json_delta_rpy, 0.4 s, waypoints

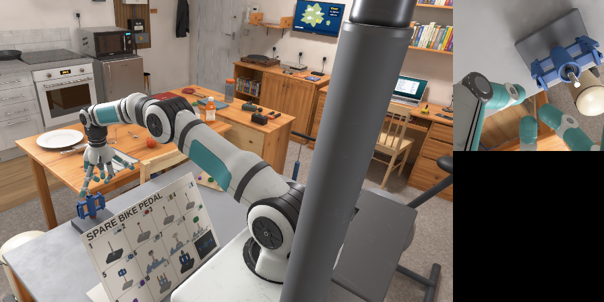R 796 -28 1053, 1 -1 -100, 99 11 1, 21, tips 0 -18 144, 110 -36 132, 11 15 144, -12 16 144, -109 -36 133. Base. Camera -124 467 1721, 52 -71 -47, -78 -62 7

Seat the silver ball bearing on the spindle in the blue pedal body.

{"arm": {"position": {"x": -47.6, "y": -145.6, "z": -33.8}, "rotation": {"roll": -0.1, "pitch": 0.7, "yaw": 28.1}, "grip": 0.19, "thumb": {"thumb_x": 0.0, "thumb_y": -5.6, "thumb_z": 3.2}, "index": {"index_x": 3.0, "index_y": -1.0, "index_z": -3.0}, "middle": {"middle_x": 2.9, "middle_y": 3.8, "middle_z": 2.7}, "ring": {"ring_x": -1.8, "ring_y": 3.1, "ring_z": 2.7}, "little": {"little_x": -3.6, "little_y": -0.8, "little_z": -3.7}}, "base": {"forward": -0.1, "left": 0.0, "turn_left": 0.0}}
